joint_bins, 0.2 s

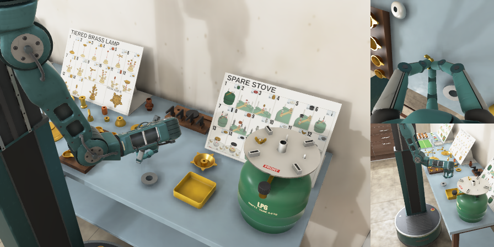R joints -63 9 77 57 -101 83, 100 329 36, -32 1 -95, 92 -25 -31, 2, tips 0 -11 152, 5 3 149, -10 6 152. Torso joints 743. Base. Camera 717 -436 928, -39 69 -61, 87 49 0

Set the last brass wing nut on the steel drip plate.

145 130 108 151 124 104 0 128 126 128 130 129 129 126 129 129 128 128 128 128
